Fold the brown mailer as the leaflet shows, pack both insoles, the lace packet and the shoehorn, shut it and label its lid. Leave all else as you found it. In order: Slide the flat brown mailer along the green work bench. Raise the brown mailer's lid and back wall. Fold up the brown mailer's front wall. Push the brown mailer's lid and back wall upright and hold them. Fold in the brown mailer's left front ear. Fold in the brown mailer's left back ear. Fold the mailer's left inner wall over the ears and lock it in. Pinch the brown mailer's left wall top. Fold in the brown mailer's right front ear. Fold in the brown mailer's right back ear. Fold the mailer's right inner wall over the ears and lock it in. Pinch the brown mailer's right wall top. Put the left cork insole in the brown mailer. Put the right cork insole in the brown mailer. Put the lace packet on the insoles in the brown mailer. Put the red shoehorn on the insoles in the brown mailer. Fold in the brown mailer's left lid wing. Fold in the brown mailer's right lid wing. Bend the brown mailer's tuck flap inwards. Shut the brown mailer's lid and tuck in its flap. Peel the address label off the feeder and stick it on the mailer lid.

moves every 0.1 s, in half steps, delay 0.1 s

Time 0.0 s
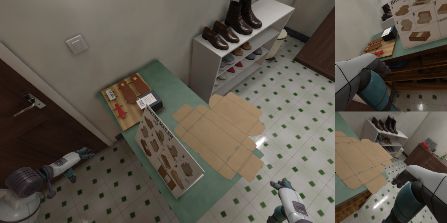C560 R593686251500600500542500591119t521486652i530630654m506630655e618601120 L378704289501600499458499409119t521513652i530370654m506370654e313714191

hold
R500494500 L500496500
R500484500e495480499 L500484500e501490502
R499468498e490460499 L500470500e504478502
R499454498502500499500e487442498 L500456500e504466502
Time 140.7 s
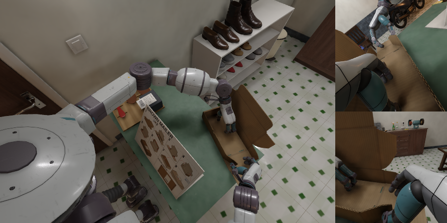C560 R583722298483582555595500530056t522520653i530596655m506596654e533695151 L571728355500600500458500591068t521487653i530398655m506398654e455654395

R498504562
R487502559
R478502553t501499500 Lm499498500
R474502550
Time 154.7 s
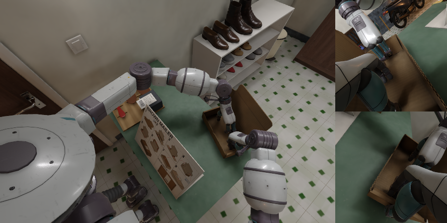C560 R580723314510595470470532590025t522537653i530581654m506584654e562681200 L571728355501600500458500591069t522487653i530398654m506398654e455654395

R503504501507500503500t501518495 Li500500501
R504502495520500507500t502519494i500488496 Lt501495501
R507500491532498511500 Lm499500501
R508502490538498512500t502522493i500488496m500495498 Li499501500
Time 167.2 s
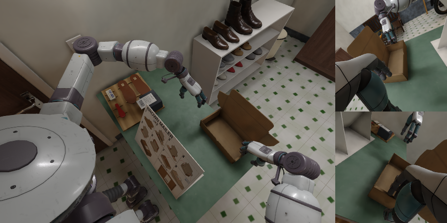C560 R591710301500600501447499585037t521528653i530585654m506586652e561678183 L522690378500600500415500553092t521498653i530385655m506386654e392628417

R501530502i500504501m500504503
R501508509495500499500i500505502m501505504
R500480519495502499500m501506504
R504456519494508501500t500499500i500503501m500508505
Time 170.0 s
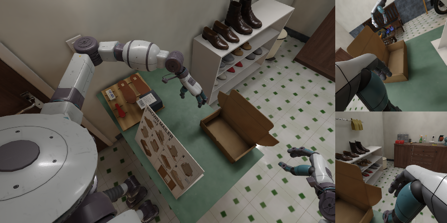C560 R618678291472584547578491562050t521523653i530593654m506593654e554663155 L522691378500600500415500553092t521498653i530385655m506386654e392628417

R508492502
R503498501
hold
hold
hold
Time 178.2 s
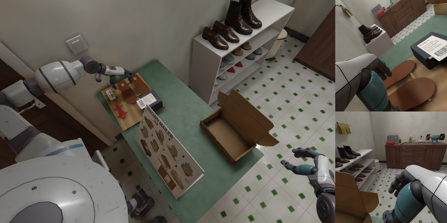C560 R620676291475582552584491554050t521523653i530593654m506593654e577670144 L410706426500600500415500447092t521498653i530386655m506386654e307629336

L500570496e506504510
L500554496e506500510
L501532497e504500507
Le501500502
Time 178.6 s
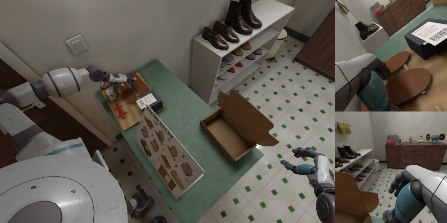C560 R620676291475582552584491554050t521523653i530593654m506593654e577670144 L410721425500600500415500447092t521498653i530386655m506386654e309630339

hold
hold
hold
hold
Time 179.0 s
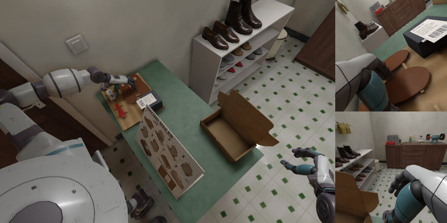C560 R620676291475582552584491554050t521523653i530593654m506593654e577670144 L410722425500600500415500447092t521498653i530386655m506386654e309630339

hold
L500506500
L500510500
L500512500
L500512500
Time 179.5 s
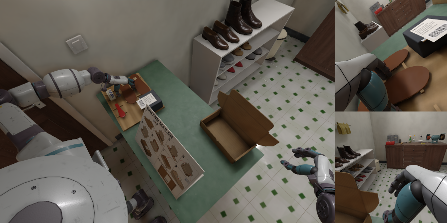C560 R620676291475582552584491554050t521523653i530593654m506593654e577670144 L410723425500600500415500447092t521498653i530386655m506386654e309630339

L500512500
L500514500
L500512500
L500500500
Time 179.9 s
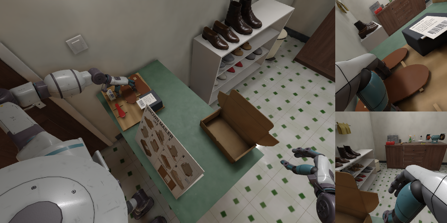C560 R620676291475582552584491554050t521523653i530593654m506593654e577670144 L410725425500600501415501447092t521498653i530386655m506386654e310630340

hold
hold
hold
hold
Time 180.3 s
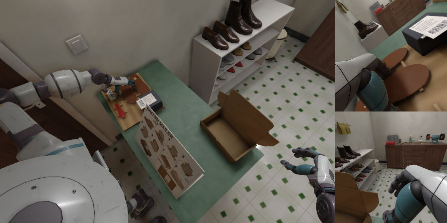C560 R620676291475582552584491554050t521523653i530593654m506593654e577670144 L410725425500600501415501447093t521499653i530386655m506386654e310630340

hold
L500498500498498501500
L500496500t500496500m500502500
Lt500492500i500504499m500505500
Lt500490500i500507499m500509500
Lt500489500i500510500m500510500
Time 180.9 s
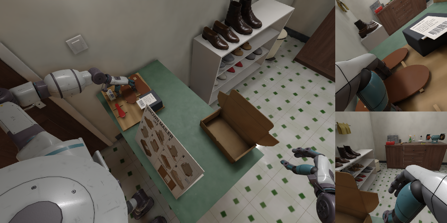C560 R620676291475582552584491554050t521523653i530593654m506593654e577670144 L410725425500600500416500446087t521495653i530387655m506388654e310629340

Lt500489500i500510500m500511500
Lt500500501i500502500m500506500
Lt500495500i500503500m500499500
Lt501488500i500506501m500500499
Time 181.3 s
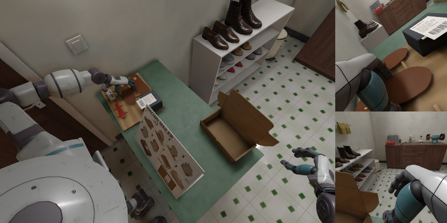C560 R620676291475582552584491554050t521523653i530593654m506593654e577670144 L410725425500600500416500446073t521490653i530395654m506397655e310629340

Lt501482499i500509500m500502499
Lt501485499m500504499
Li500511500m500505500
Lt501486499
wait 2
L500472500
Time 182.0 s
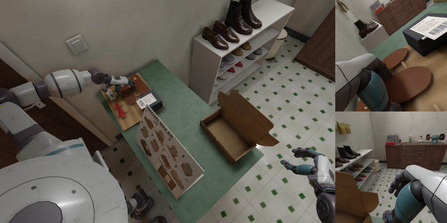C560 R620676291475582552584491554050t521523653i530593654m506593654e577670144 L410725425500600500416500447072t521487653i530394655m506396655e310629340

L500442500
L500412500e488500479
L502402499e489502481
L518404494e494502490
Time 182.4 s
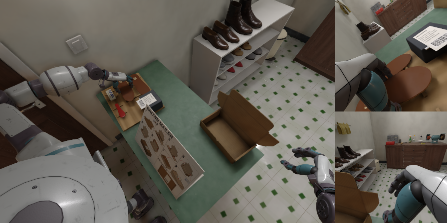C560 R620676291475582552584491554050t521523653i530593654m506593654e577670144 L410712425500600500416500447072t521487653i530394655m506396655e308629338

L538420486
L569452471
L593472461
L606484455e534498549
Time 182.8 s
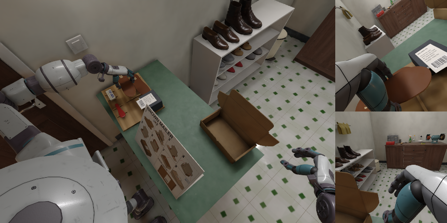C560 R620676291475582552584491554050t521523653i530593654m506593654e577670144 L420698421500600500416500446072t521487653i530394655m506396655e308628338

L609484456e535502551
L608486454e543504556
L605488453e549502559
L607486452499500498500e549506559
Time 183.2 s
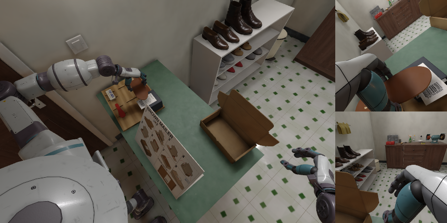C560 R620676291475582552584491554050t521523653i530593654m506593654e577670144 L441696412499600500416499446072t521487653i530394655m506396655e315628348

L606488451
L604490447
L600496445
L601496442
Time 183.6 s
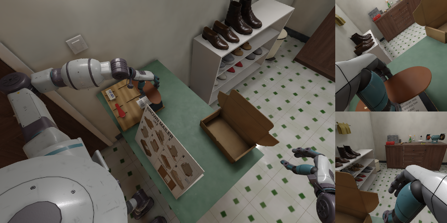C560 R620676291475582552584491554050t521523653i530593654m506593654e577670144 L462693402500600499416499446072t521487653i530394655m506396655e327628360

L600498440
L599502439
L597504437
L595506434
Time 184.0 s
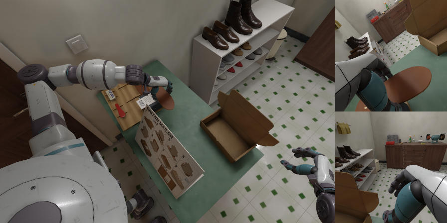C560 R620676291475582552584491554050t521523653i530593654m506593654e577670144 L482693390500600499416499446072t521487653i530394655m506396655e342628373

L594506432
L593508430e607504550
L596508431e610498548
L594506432
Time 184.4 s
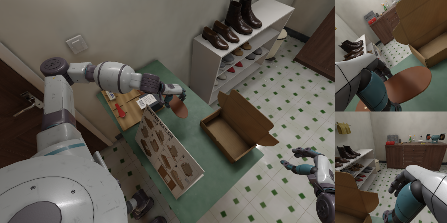C560 R620676291475582552584491554050t521523653i530593654m506593654e577670144 L501695377500600499416499446072t521487653i530394655m506396655e362630384

L593508430
L593508430
L594508432e630508522
L593508430e629506516
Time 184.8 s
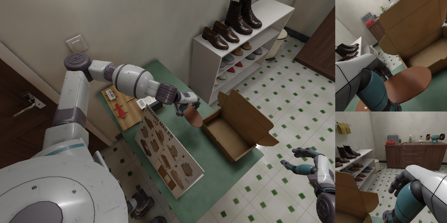C560 R620676291475582552584491554050t521523653i530593654m506593654e577670144 L520696363500600499416499446072t521487653i530394655m506396655e386631392

L593508430e629506509
L595508429e629510502
L594508432e625512495
L593508430e626510488
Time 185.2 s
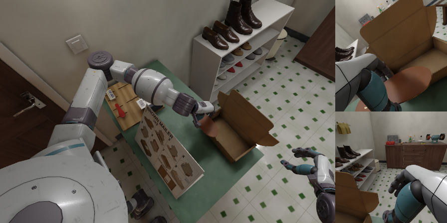C560 R620676291475582552584491554050t521523653i530593654m506593654e577670144 L539698349499600500416499446072t521487653i530394655m506396655e413632394

L593510430499500498500e624508482
L593510430e622512474
L588506436e609508472
L558502456e571506478
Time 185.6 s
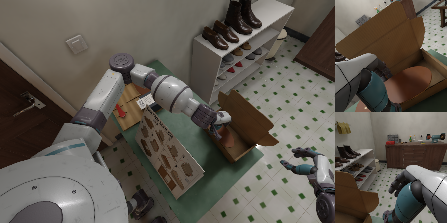C560 R620676291475582552584491554050t521523653i530593654m506593654e577670144 L558700335499600499416499446072t521487653i530394655m506396655e438635390

hold
hold
hold
hold
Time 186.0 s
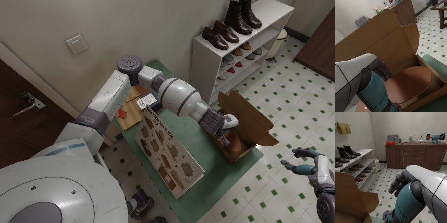C560 R620676291475582552584491554050t521523653i530593654m506593654e577670144 L563700332500600499416499446072t521487653i530394655m506396655e447635388

L502500499e503488501
Le504474500
Le506458499
Le506450499
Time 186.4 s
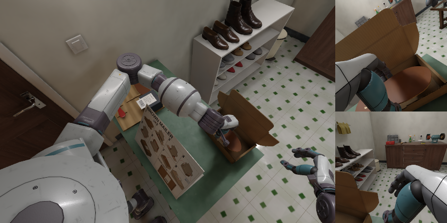C560 R620676291475582552584491554050t521523653i530593654m506593654e577670144 L563700331500600499416500446072t521487653i530394655m506396655e447633388

hold
hold
hold
hold
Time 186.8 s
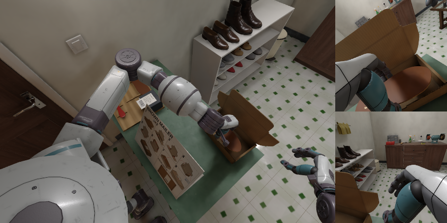C560 R620676291475582552584491554050t521523653i530593654m506593654e577670144 L563700331500600499416500446072t521487653i530394655m506396655e448627388

hold
L514522508
L527546519e516516495
L532562523
L528560520
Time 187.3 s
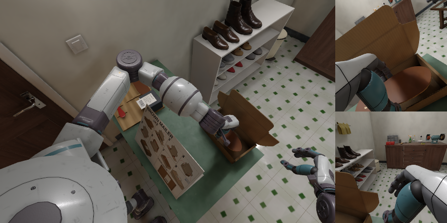C560 R620676291476582552584491554050t521523653i530593654m506593654e577670144 L565704333500600499416500446072t521487653i530394655m506396655e450629387

L522558513
L512554509
L508550505e508526493
L505544504e506520494
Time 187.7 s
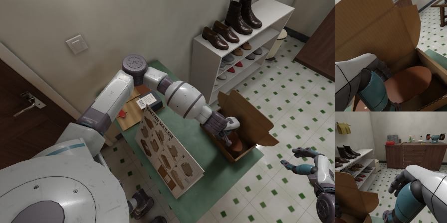C560 R620676291475582552584491554050t521523653i530593654m506593654e577670144 L570716336499600499416499446072t521487653i530394655m506396655e453635386

L504538502e506520494
L501538502e503522498
L502524499
L500514500t500489500i499508500m500503500
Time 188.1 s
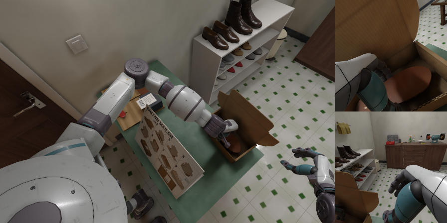C560 R620676291475582552584491554050t521523653i530593654m506593654e577670144 L571724337500600499416499446072t521487653i530394655m506396655e454639385

L500504500t500496500i500503500m500501500
Lt500501500i500499500m500499500
hold
Li500499500m500499500
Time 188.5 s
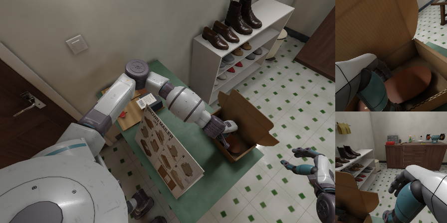C560 R620676291475582552584491554050t521523653i530593654m506593654e577670144 L571726337500600499416500446075t521489653i530393655m506395655e454640385

Lt500501500i500499500m500499500
Lt500503500i500497500m500496500
Lt500503500i500497500m500496500
Li500498500m500496500
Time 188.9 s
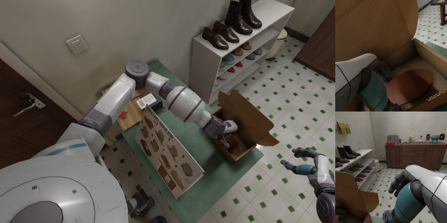C560 R620676291475582552584491554050t521523653i530593654m506593654e577670144 L571726337500600499416500446079t521491653i530391655m506392655e454640385

Li500501500
Li500502500
Li500502500
hold
Lt501502500m500498499
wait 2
L500472500t501500500i500499500m499500500
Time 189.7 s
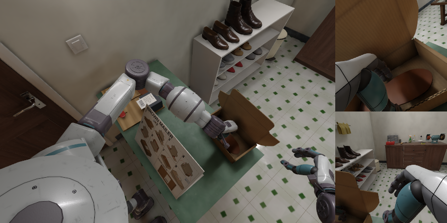C560 R620676291475582552584491554050t521523653i530593654m506593654e577670144 L571726337500600499416500446079t521491653i530392655m506391654e454640385

L499444498t500499500i500501500m500502500e496466505
L498422497t500496500i500504500m500505500e494454506
L492422495m500505500e491458505
L478420487t500496500i500504500m500505500e484458508
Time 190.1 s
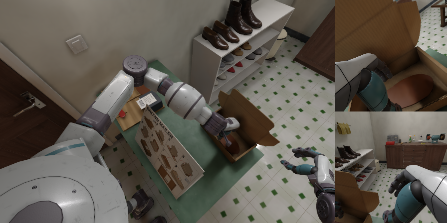C560 R620676291475582552584491554050t521523653i530593654m506593654e577670144 L570715336501600499416500446075t522489653i530394655m506394654e453635386

L462422483t499497500i500504500m500504500e474456511
L443434494t500498500i500501500m500501500e454464516
L429450514t500494500i500503500m500502500e432472522
L420470546501502502500t500501500i500500499m500499500e406480526
